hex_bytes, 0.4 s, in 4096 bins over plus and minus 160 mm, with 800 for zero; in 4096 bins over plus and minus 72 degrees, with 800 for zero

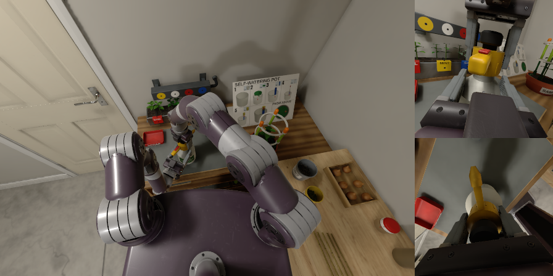R -119 771 435, 1 100 1, 82 0 -57, 62. L -129 813 416, 43 -12 90, 90 0 -43, 73. Base. Camera 950, 0 86 52, 100 0 0

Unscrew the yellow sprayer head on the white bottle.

8057FD7FB8097FC3097327FE7FB80180080080046D800800800
